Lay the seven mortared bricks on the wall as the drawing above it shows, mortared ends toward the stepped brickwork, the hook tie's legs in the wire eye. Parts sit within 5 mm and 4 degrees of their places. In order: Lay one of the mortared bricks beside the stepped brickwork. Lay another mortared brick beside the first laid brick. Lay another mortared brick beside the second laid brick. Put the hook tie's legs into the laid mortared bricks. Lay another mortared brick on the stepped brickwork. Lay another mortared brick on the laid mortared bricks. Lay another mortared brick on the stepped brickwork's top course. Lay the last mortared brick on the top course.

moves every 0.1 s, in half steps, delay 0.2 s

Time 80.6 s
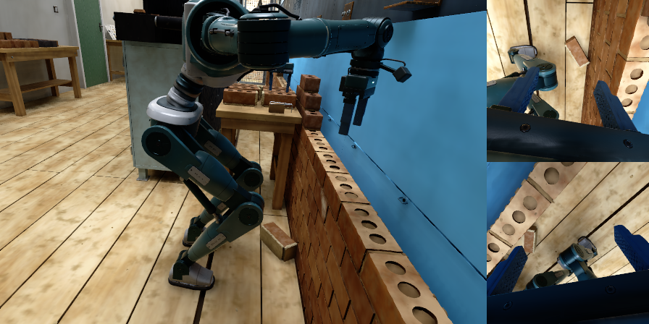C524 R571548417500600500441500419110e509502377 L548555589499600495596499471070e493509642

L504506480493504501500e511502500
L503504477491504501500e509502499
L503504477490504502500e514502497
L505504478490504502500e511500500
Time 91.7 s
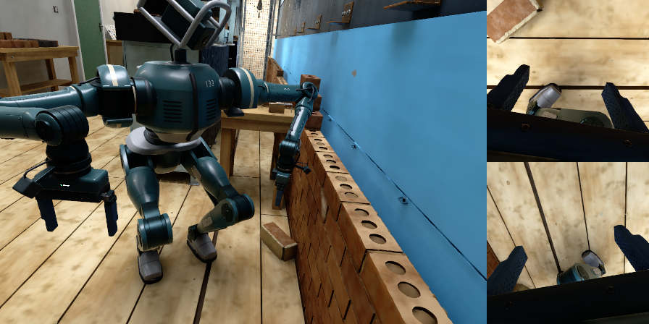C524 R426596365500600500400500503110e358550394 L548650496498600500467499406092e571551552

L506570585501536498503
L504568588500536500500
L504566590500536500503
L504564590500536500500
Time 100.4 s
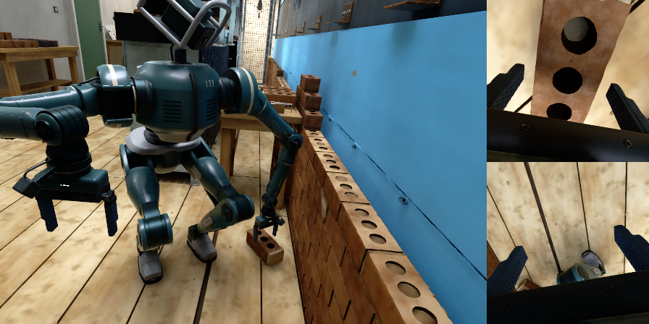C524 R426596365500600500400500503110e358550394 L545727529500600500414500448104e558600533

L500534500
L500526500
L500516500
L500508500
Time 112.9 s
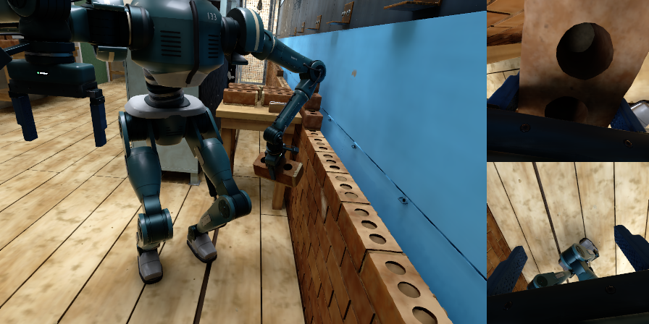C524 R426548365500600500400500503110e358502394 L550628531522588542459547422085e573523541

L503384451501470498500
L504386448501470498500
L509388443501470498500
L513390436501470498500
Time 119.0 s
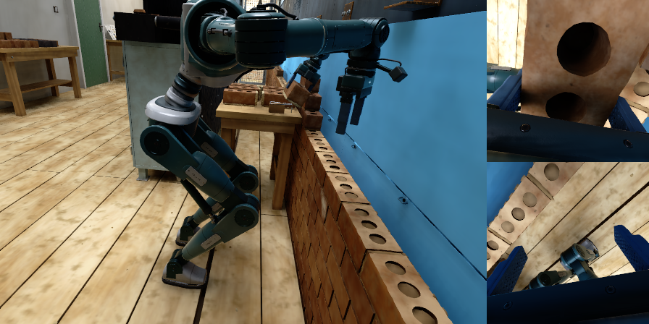C524 R570548419500600500442500419110e508502378 L569558598456590502590544496085e528509633

L486512444
L483518432499502502500
L483524426
L489530426500502500500
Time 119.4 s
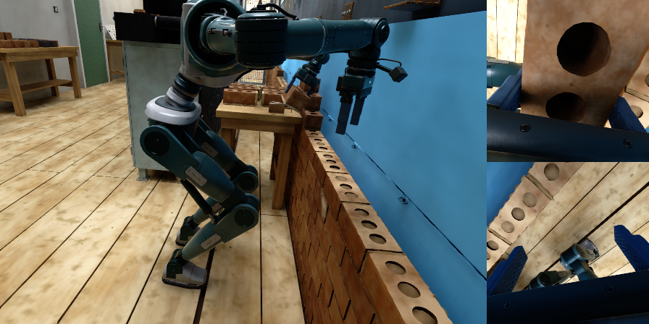C524 R570548419500600500442500419110e508502378 L566564587456590502590544496085e531512630

L499534435
L517538455
L536540476
L552540500500500500500
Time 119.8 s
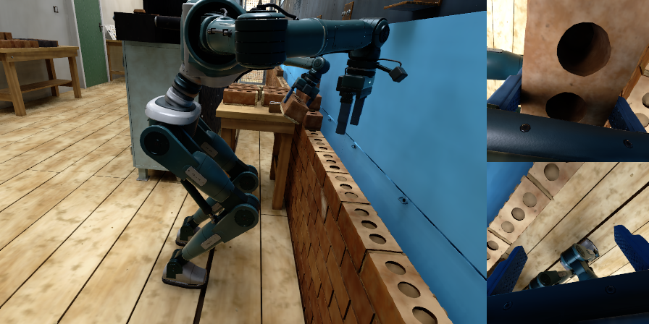C524 R570548419500600500442500419110e508502378 L565574573456590503590544495085e537518624

L558536516e521510476
L560526518501500498500e521506476
L561516510500500494500e524504473
L568508502500500480500e516498483
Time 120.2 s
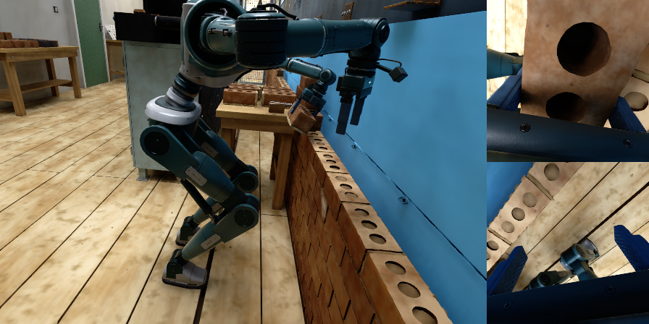C524 R570548419500600500442500419110e508502378 L577585575457590502590543495085e542522618

L575504501500500470500e508496492
L573502502498500462500e498494504
L565502505498500462500e494496508
L546498508498500469500e488496514
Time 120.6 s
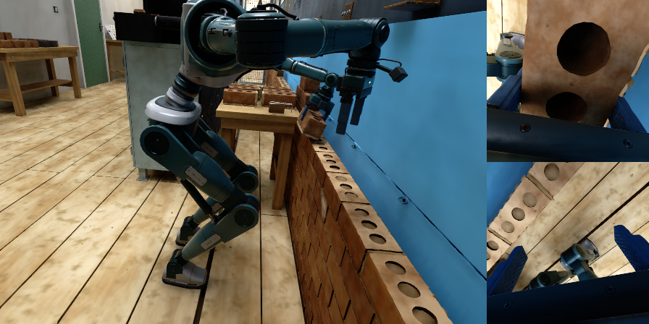C524 R570549419500600500442500419110e508502378 L592590575476597501597524495085e544522616

L528494510500500474500e483496519
L511492509500500480500e483494519
L503492508499500487500e484494517
L500492504499500493500e492496510
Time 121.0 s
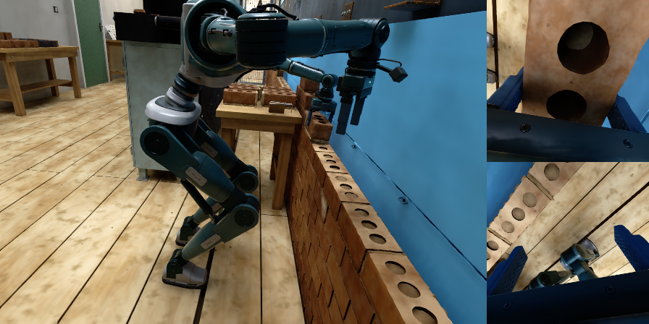C524 R570549419500600500442500419110e508502378 L598593577495600500600505495085e541523619

L501494503e496498505
L501496503e499500502
L501498503
hold
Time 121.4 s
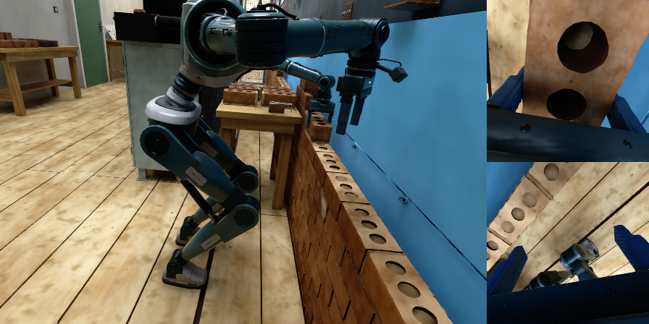C524 R570549419500600500442500419110e508502378 L598594578498600499600502494085e540523620

hold
L500492500502500501508
L500502500503500499516
L500502500
hold
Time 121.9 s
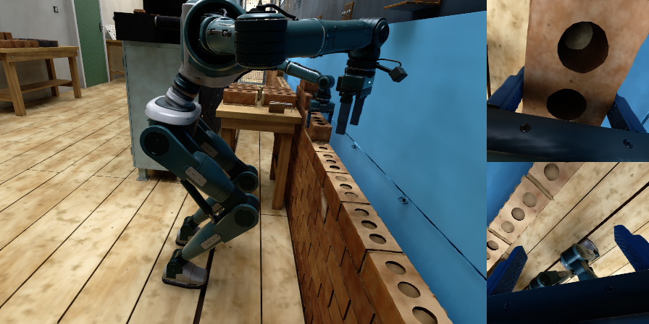C524 R570548419500600500442500419110e508502378 L599593578500600499600500495090e540523620

hold
L497498501
L497476501
L497450503e497474512
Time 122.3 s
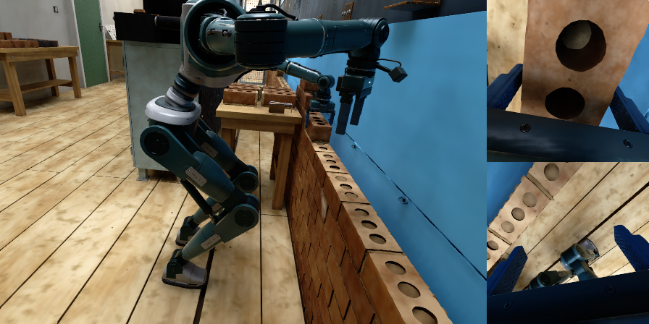C524 R570549419500600500442500419110e508502378 L598594578499600500600501495101e540523620

L487430516500506500500
L471424533500514500500
L447436560499526502500
L426456584499538502500
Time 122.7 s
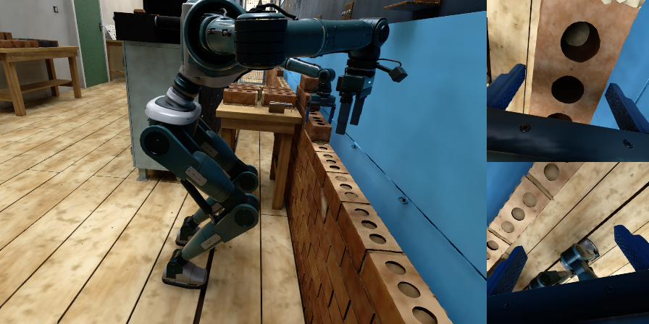C524 R570549419500600500442500419110e508502378 L596583580500600500600500491101e536517625

L413470596499544502500
L407478598499544502500
L406484597499544502500
L406486597501544503500
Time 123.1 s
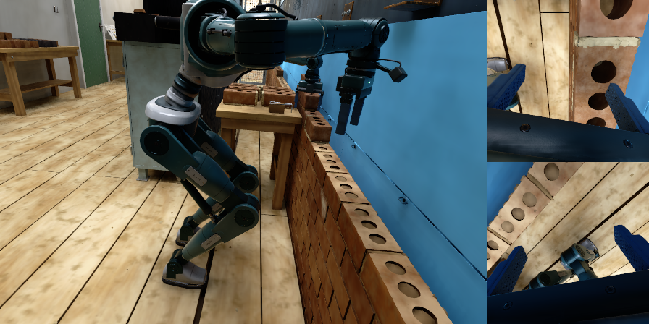C524 R570549419500600500442500419110e508502378 L580573598500600500593500464101e515509639

L406486597502544501500
L406486597499544502500
L406486597499546502500e387452496
L406486597499546502500e389456486
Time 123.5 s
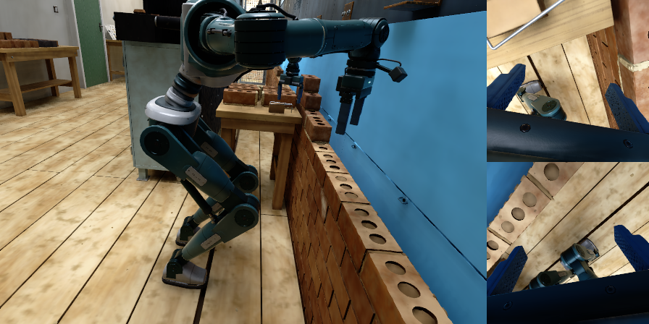C524 R570549419500600500442500419110e508502378 L560570618500600501577500436101e489497644

L406486597499544502500e396460479
L406486597501544503500e411468474
L406488595502546501500
L406490595500546500500
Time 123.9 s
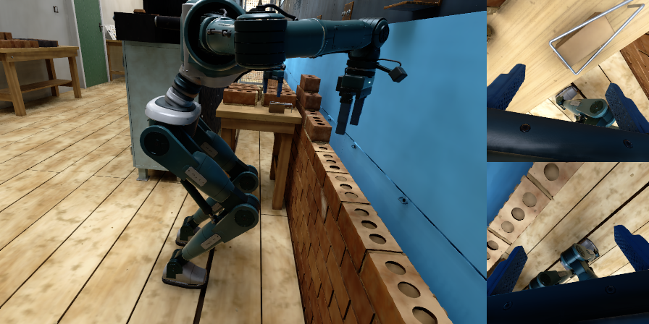C524 R570548419500600500442500419110e508502378 L539567639500600500551500414101e466489640

L406494595499544502500
L410498591499542502500e454498476
L420504577501538503500e466508484
L433510563502532501500
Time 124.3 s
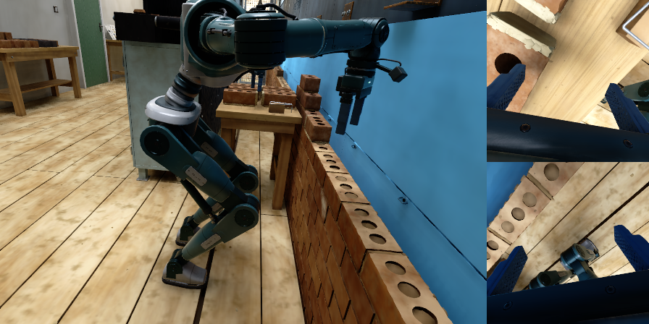C524 R570549419500600500442500419110e508502378 L520565660500600500521500402101e453485633

L450514548500524500500
L465516533499518502500
L482510516
hold
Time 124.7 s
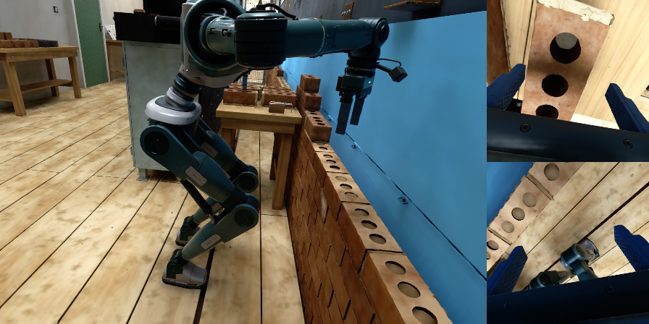C524 R570548419500600500442500419110e508502378 L506567672501600500500500400101e450487632

hold
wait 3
L501498498
hold
hold
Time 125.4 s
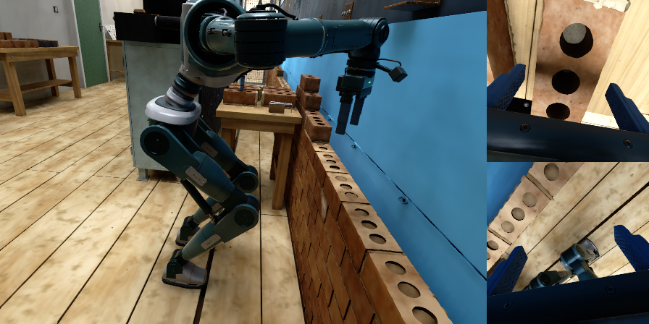C524 R570548419500600500442500419110e508502378 L505568674500600500497500400101e450487632

hold
L496508500
L493516501501500498500
L493516501
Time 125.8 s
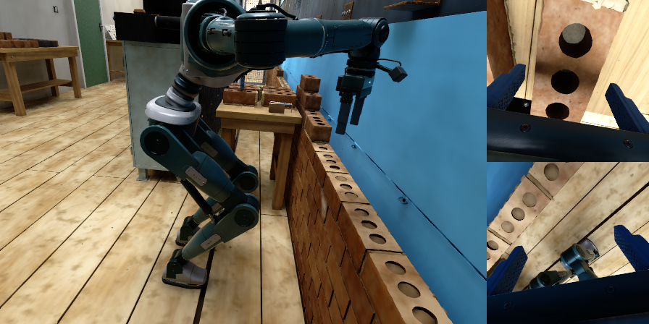C524 R570548419500600500442500419110e508502378 L505569673500600500497500400101e450487632

L493514501500498500500
L496518500
L498524499
L500532500
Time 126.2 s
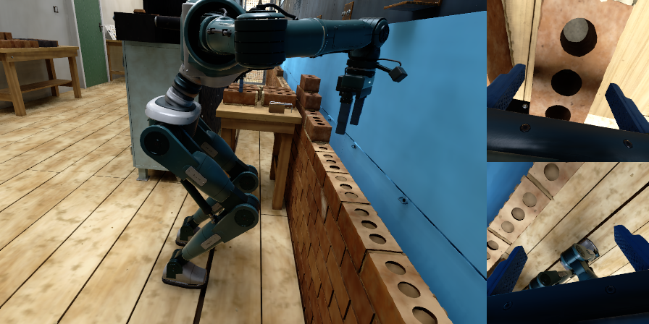C524 R570548419500600500442500419110e508502378 L503572674500600500498500400101e449488632

L500538500
L502540501
L500538500
L500532500
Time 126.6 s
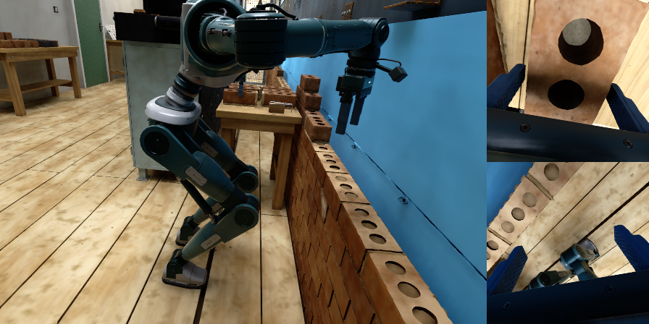C524 R570548419500600500442500419110e508502378 L504580674500600500498500400101e452490634

L499526502
L500518500
L500512500
hold
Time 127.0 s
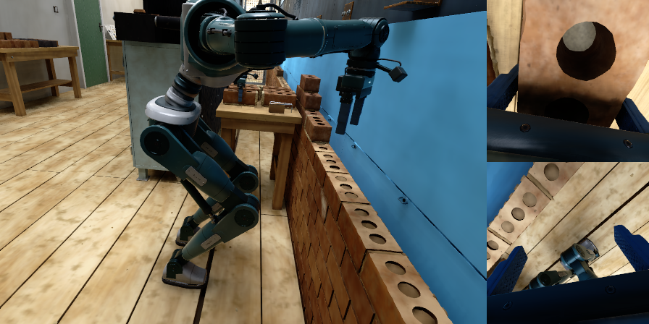C524 R570548419500600500442500419110e508502378 L503586674500600500498500400101e454492635

hold
hold
L500500500500500500469
hold
hold
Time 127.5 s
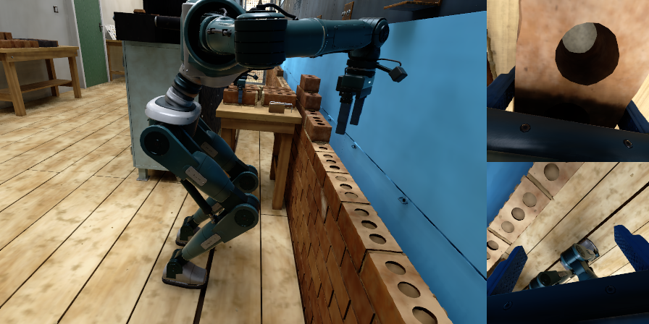C524 R570548419500600500442500419110e508502378 L503587674500600500498500400101e454492635

hold
hold
hold
hold
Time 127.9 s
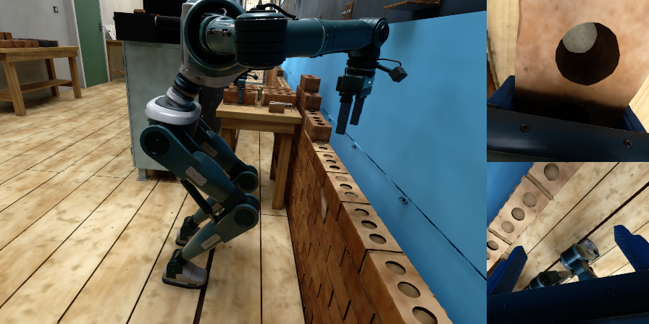C524 R570548419500600500442500419110e508502378 L503587674500600500498500400085e454492635

hold
L500496500507500499500
L500492500515500500500
L499486497524500499500e481484488
L500482496530500500500
L499478493533500499500
L498474488533500499500
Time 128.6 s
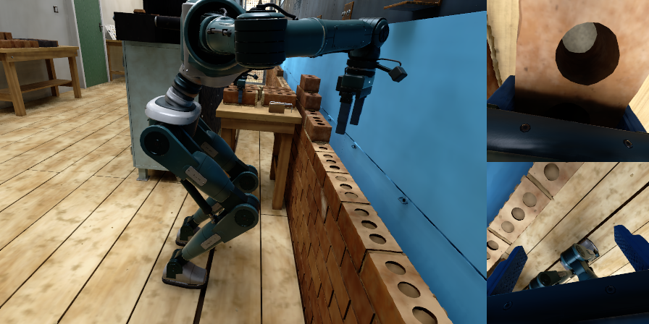C524 R570548419500600500442500419110e508502378 L503586673500599511498511401085e451489633

L497464486530496500500
L495456481529492499500
L495446474529486499500
L495442459526482500500
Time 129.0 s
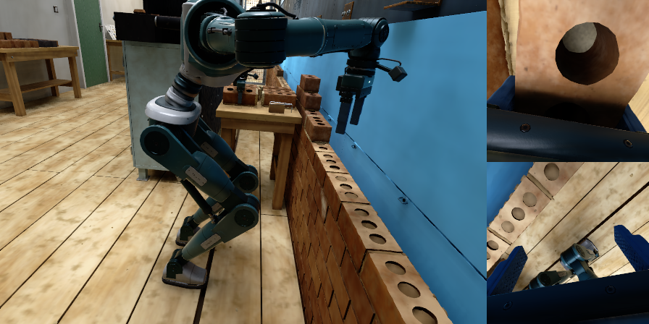C524 R570548419500600500442500419110e508502378 L503582670500594534500534406085e447484630

L507436442515476500500e482494486
L520436426504472500500e495502496
L534440417503470499500e516510513
L542448414503470499500e536518528
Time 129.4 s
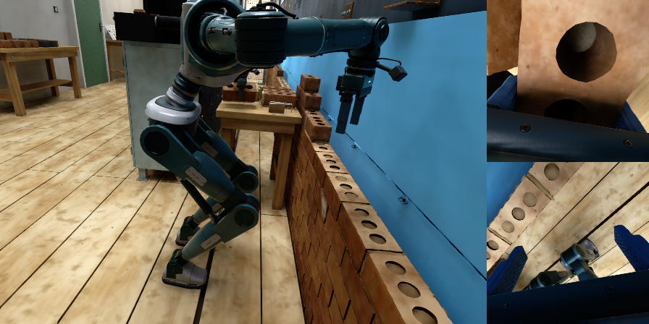C524 R570548419500600500442500419110e508502378 L503572660493589545515546412085e445484628

L551456413503468499500e559528542
L555462410500468500500e580538546
L560468408500468500500e601542548
L562472407502468501500e615544548
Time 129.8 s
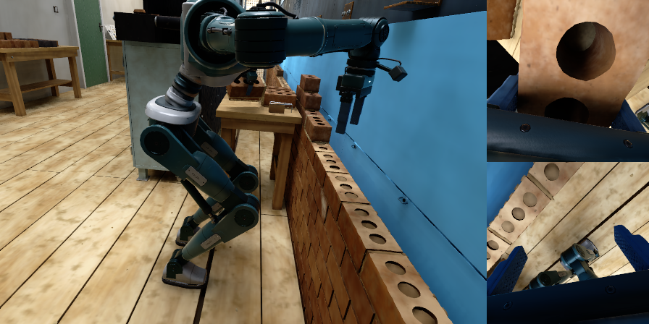C524 R570548419500600500442500419110e508502378 L512564642482589543536546419085e457489636

L565478406502468501500
L565480406500468500500
L568484405500468500500
L568484405500468500500
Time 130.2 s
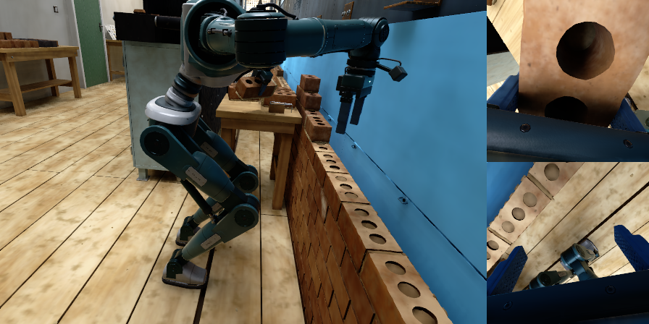C524 R570548419500600500442500419110e508502378 L524561623471588537555547431085e483498644

L568486405500466500500
L568486405499466502500
L566486404499468502500e616516466
L565486401500468500500
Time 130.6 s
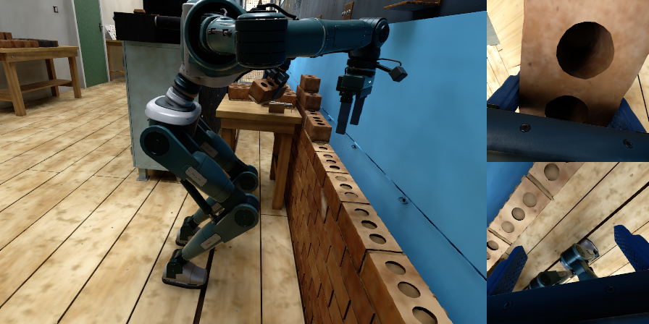C524 R570548419500600500442500419110e508502378 L538560604463589528572546448085e510505641

L563484401500468500500
L561484400497468501500e591508447
L558484401498468499500e580494449
L554482401500468496500e572490447
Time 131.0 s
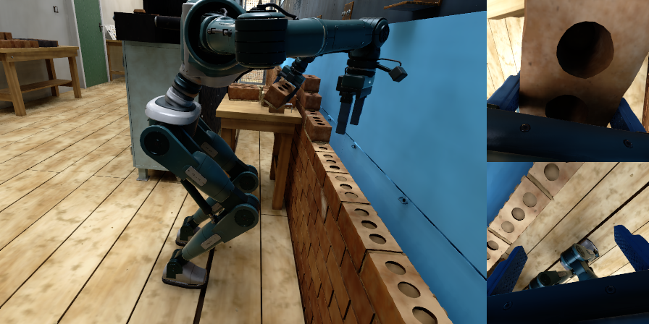C524 R570548419500600500442500419110e508502378 L552560584457589517583546468085e531508631

L546480411498472495500e556496454
L536480424497478497500e545494458
L525482441497484497500e533494468
L517482455499488497500e523498477
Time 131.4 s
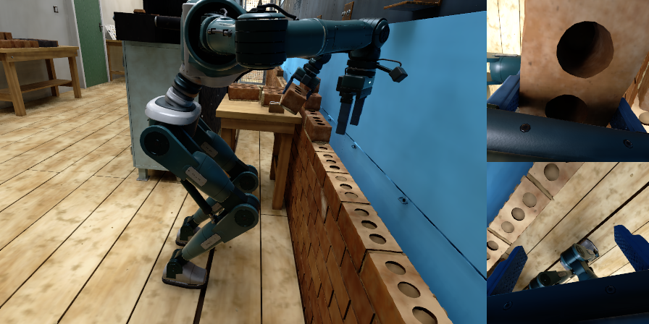C524 R570549419500600500442500419110e508502378 L562560565457590507589544488085e544507621

L511482474498494499500e515494485
Le508494492
hold
hold
